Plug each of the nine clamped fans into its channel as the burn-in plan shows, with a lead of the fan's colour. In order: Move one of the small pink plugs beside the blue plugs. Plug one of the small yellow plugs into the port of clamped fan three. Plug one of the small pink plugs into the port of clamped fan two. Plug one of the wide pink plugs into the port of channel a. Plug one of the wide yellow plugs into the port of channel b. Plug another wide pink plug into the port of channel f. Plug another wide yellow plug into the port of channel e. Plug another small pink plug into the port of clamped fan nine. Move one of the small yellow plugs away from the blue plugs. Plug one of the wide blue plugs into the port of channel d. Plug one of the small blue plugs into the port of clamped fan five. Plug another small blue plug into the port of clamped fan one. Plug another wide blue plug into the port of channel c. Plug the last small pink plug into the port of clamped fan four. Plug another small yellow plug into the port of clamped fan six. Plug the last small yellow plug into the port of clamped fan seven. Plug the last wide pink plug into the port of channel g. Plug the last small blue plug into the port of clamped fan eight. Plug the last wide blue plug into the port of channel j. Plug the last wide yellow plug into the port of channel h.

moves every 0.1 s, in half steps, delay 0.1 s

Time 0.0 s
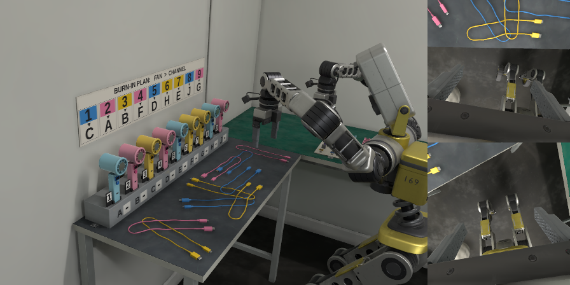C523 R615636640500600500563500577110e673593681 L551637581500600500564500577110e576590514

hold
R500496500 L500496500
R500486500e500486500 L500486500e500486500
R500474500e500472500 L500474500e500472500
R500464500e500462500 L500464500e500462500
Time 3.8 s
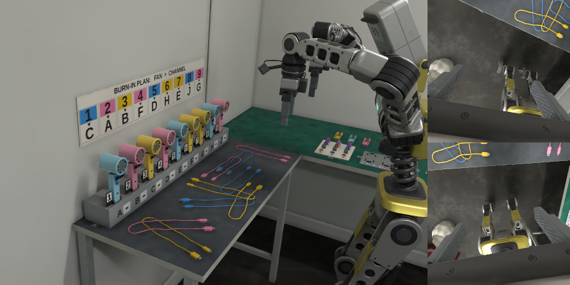C523 R593598610500600500525500597110e626555671 L560598530500600500525500597110e614552478

B500500551
B500500540
R500500502 B500500528
B500500515
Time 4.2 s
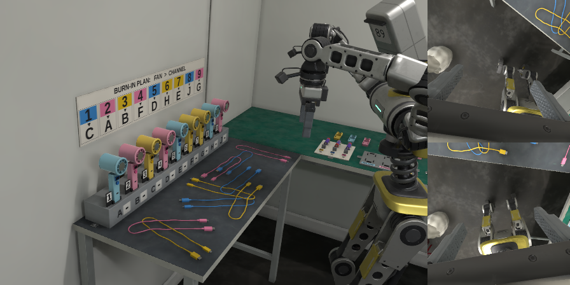C523 R589598598500600500511500599110e614555664 L568598514500600500511500599110e627552471

L498500502 B503500504
R500500502 B512500500
B525500499
R494502501 B537500500
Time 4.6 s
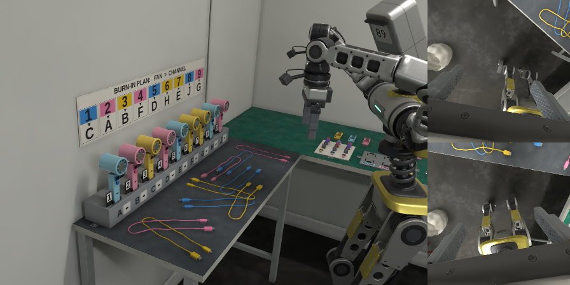C523 R588598597499600500509500600110e611555664 L568598512500600500509500600110e626552471

B547500500
B555500500
B560500500
L498500500 B562500500
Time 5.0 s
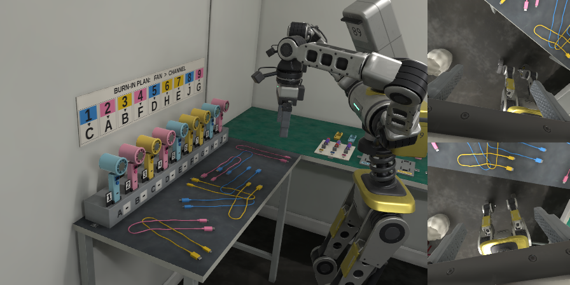C523 R564598599499600500509500600110e585555666 L544598515500600500509500600110e599552474

B560500500
B556500500
B549500500
B540500500
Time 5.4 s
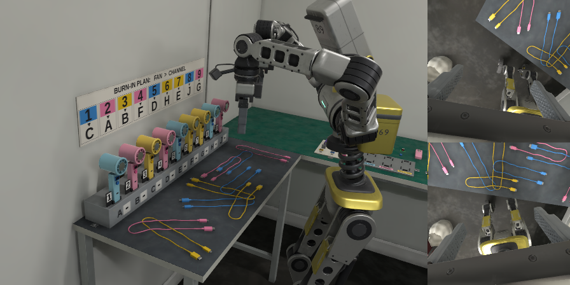C523 R540598602500600500509500600110e565555668 L520598517500600500509500600110e579552476

B528500500
B516500500
B505500498
B500500488
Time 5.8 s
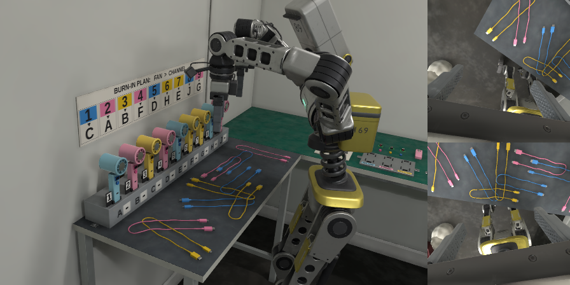C523 R526598603500600500509500600110e552555670 L506598518500600500509500600110e565552477

B499500472
R498500502 L498500502 B500500456
L497500505 B500500445
R500500502 B501500437
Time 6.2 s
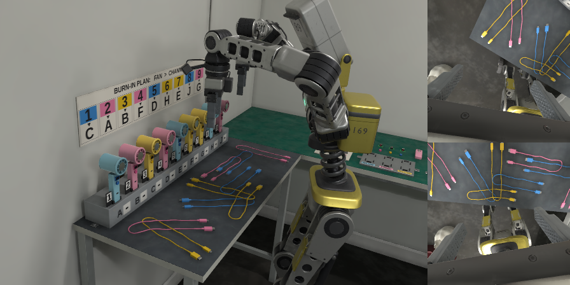C523 R529598609500600500517500599110e559555674 L503598526500600500517500599110e558552481

R502500502 B501500433
B500500433
B500500438
B500500446
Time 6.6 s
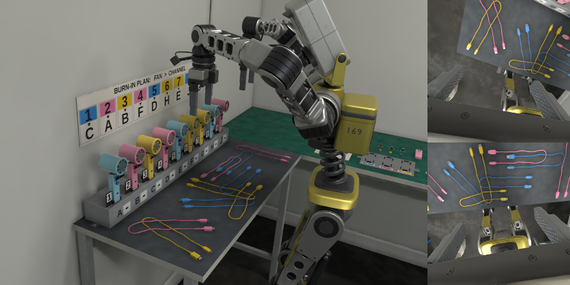C523 R537598627500600500539500592110e583555684 L493598553500600500539500592110e534551497

B500500459
B500500474
B500500489
R497500496 L499502496
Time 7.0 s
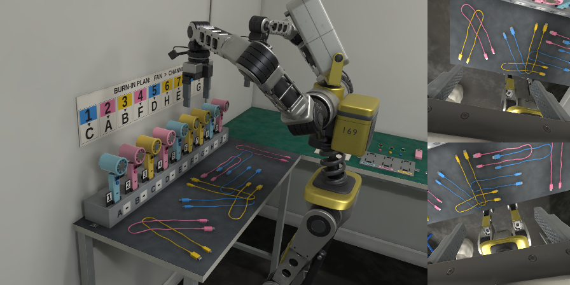C523 R543598635499600500549500587110e592555686 L490598566500600500549500587110e527551505

hold
R500500500
hold
hold
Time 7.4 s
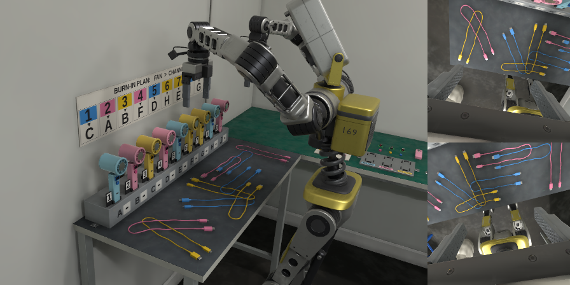C523 R542598635500600500549500587110e592555686 L490598565500600500549500587110e527552504

hold
hold
hold
L503500504502498500500
L505500507506496497500
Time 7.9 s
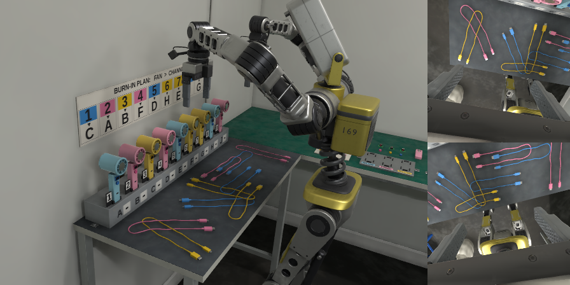C523 R543598635500600500549500587110e592555686 L490598565500600500549500587110e527552504

L510500512509492494500e505498495
L515500518515488493500e509496492
L520498523519486491500e510498490
L523496529522482488500e510500488
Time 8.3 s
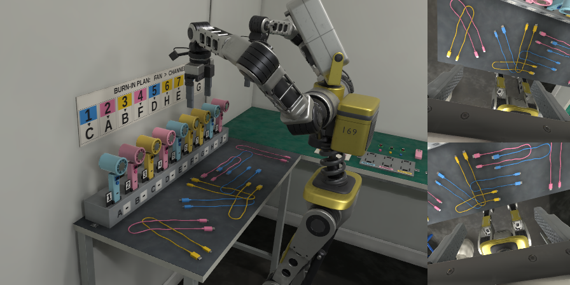C523 R543598635500600500549500587110e592555686 L494598569505599511541487591110e529551502

L526494534526478485500e512500488
L529488538529474481500e516500485
L529482542532470476500e517502483
L528474546536464474500e517502481
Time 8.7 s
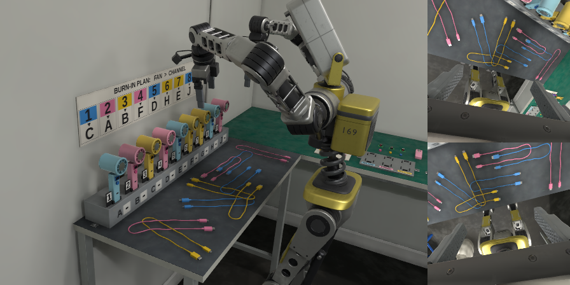C523 R543598635500600500549500587110e592555686 L500596578515593535518463591110e532551499

L528466548537460469500e519502479
L525456549540456463500e521504478
L519446550543454456500e522506476
L510438545545450452500e522508476
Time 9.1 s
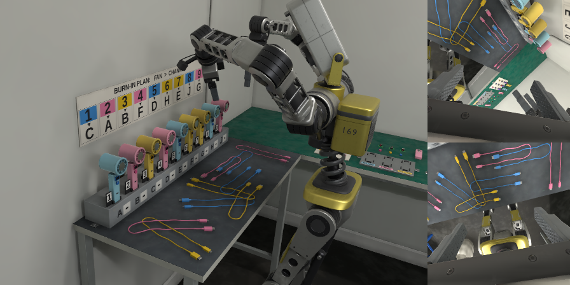C523 R543598635500600500549500587110e592555686 L505586589521572566475438575110e537552495

L500430538543446446500e524510474
L489422530546446437500e524512474
L477420520547444431500e524514474
L463422506548444425500e524516472
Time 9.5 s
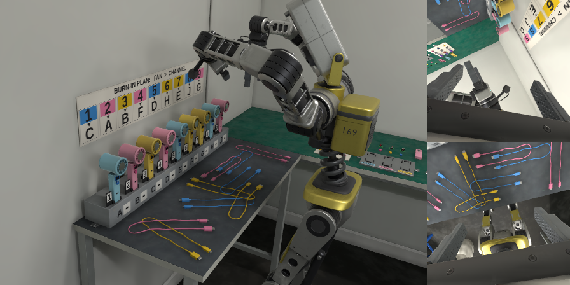C523 R543598635500600500549500587110e592555686 L503569596512535593422445531110e542554489

L448426493549444419500e524516472
L435436479548446413500e522520472
L429454463549448408500e522522474
L423472450550450402500e524522474
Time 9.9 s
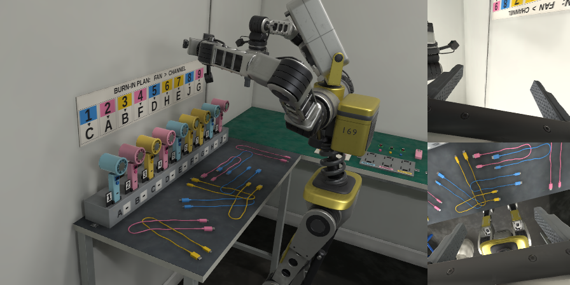C523 R543598635500600500549500587110e592555686 L491556592486504599401496486110e546557484

L421496441552452398500e520526474
L426522436551454396500
L436548434549458394500
L450570435548460390500
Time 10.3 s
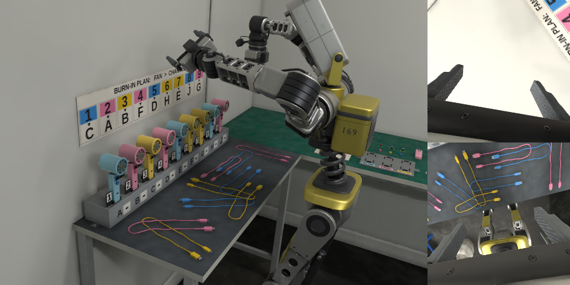C523 R543598635500600500549500587110e592555686 L474558579449494586441574469110e550563479

L468592441546462389500e517526481
L484616444542462387500e513530482
L500636441532460391500e513534482
L513642435516460406500e515534481
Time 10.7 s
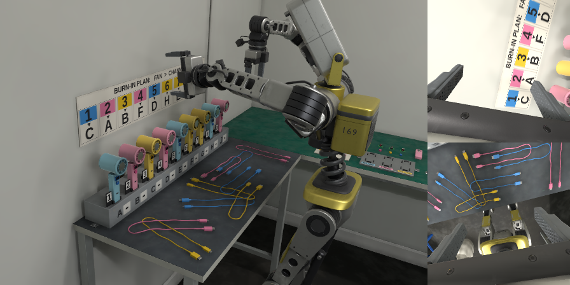C523 R543598635500600500549500587110e592555686 L469581566431523569526596495110e554569474

L520638428497464425500e512532486
L521628419484470440500e510532486
L526618416475474448500e506532489
L533608417473478452500e505530491
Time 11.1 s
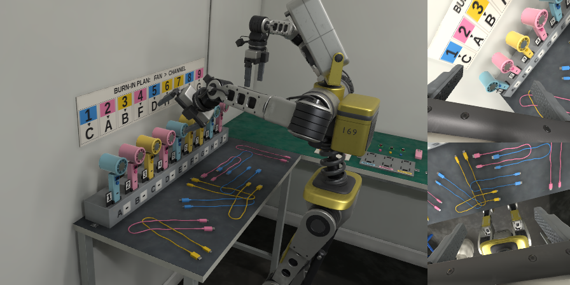C523 R543598635500600500549500587110e592555686 L474614547440565546576565507110e557578470

L539598422474480456500e505528491
L547586429474482458500e503528491
L552576436475486462500e501528494
L553566442477488463500e501528494
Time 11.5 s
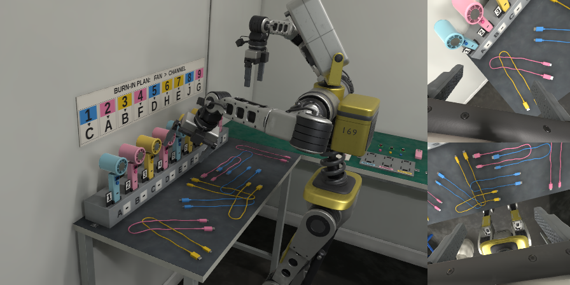C523 R543598635500600500549500587110e592555686 L485633532461588526592538509110e559585468

L552556450478490465500e495522497
L549546455480492469500e496520499
L546538462483494472500e498520498
L541530467484496476500e496518499
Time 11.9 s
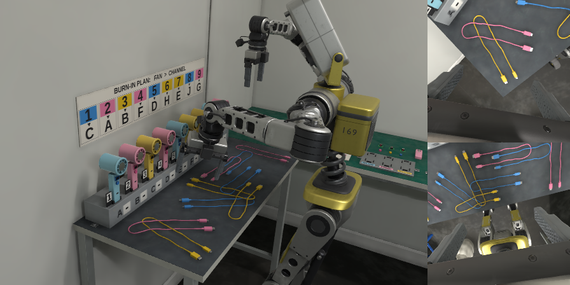C523 R543598635500600500549500587110e592555686 L496644522483598511598516511110e559589467

L536524474486496478500e494514499
L531518478489496482500e498508498
L526514483491498485500e496508501
L520510486494500489500e498508500
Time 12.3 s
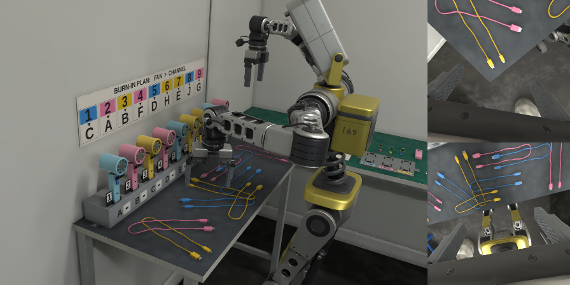C523 R543598635500600500549500587110e592555686 L503648517497600502599503513110e558592467

L513506492495500493500e500506498
hold
hold
hold
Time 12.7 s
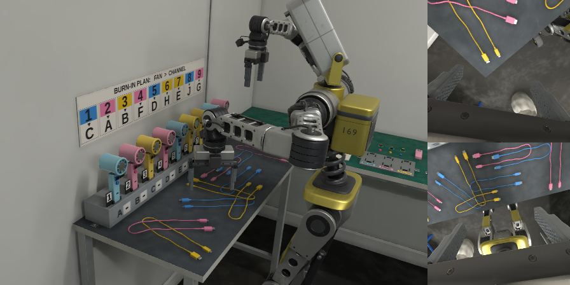C523 R543598635500600500549500587110e592555686 L505649516500600500599500513110e558593467

hold
R501502496496502499500
R502504489489504498500
R503504481483508497500
R503504473475512496500e506510511
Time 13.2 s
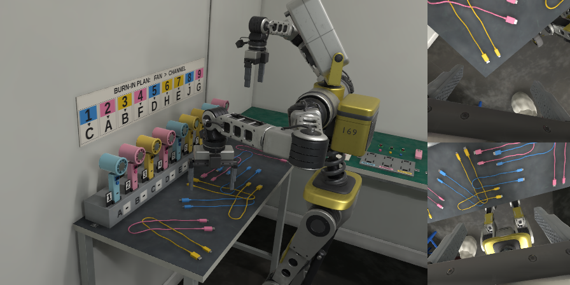C523 R543599633501600495551504586110e592556687 L505649516500600500599500513110e558593467

R504502467468514493500e509512515
R505498461462520490500e508518521
R504492453453526488500e508524525
R501484449447530485500e511528527
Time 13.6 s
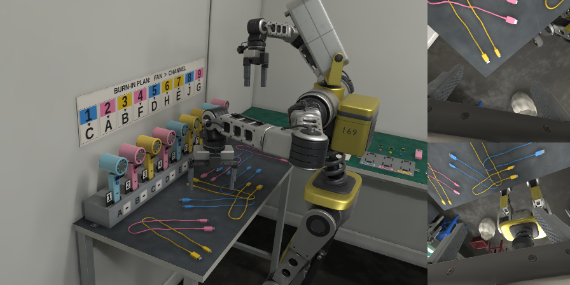C523 R544598623504593464565525572110e594560691 L505649516500600500599500513110e558592467

R497472450442534482500e513534528
R492460453437540476500e515536530
R483446460432546469500e520538531
R471432473428550462500e522540531
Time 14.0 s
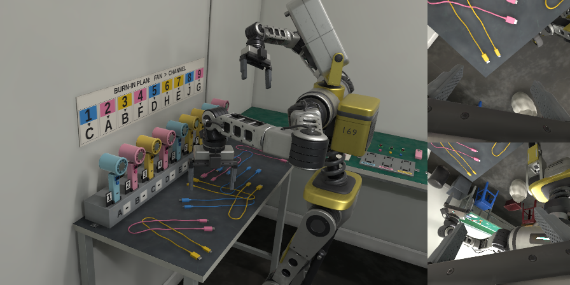C523 R542590613501565424587537532110e598568698 L505649516500600500599500513110e558593467

R456424491425554456500e526546532
R442420516420558449500e530548531
R430422544417562441500e536548530
R417432575414562436500e540550530
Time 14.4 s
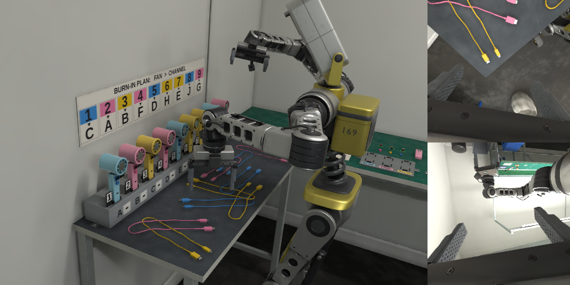C523 R532574614481521404598508483110e602575703 L505649516500600500599500513110e558593467

R408452605411562430500e543552527
R405482634410562424500e546548522
R409516658409562420500
R423554676407562417500
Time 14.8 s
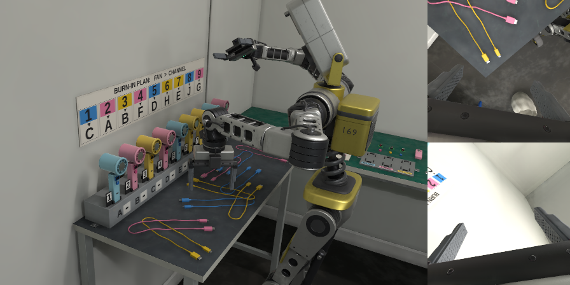C523 R512567640437482424566437460110e611585708 L505649516500600500599500513110e558593467

R444596682404562415500
R470634678404562413500
R502664664404560413500e558536504
R536686640406560413500
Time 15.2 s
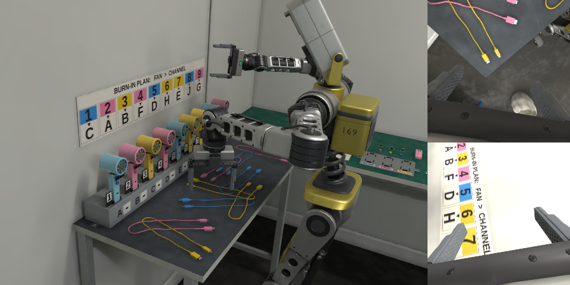C523 R503596683402504479491402520110e627597711 L505649516500600500599500513110e558593467

R566690611414556415500
R570650575441548427500
R565606548465538437500
R564580532476530441500
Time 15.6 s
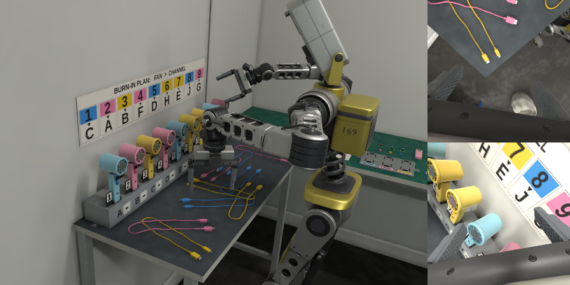C523 R516627701412548499464436567110e635599711 L505649516500600500599500513110e558592467

R571568524480524445500
R577558521487520447500
R577550523493516448500
R577540521496512452500
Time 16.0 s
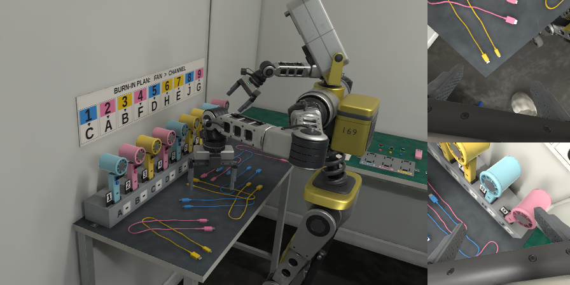C523 R532642706440580504457463582110e636598711 L505649516500600500599500513110e558592467

R574532518497508456500
R573524514497508458500
R568516509496506462500
R562510506496504466500
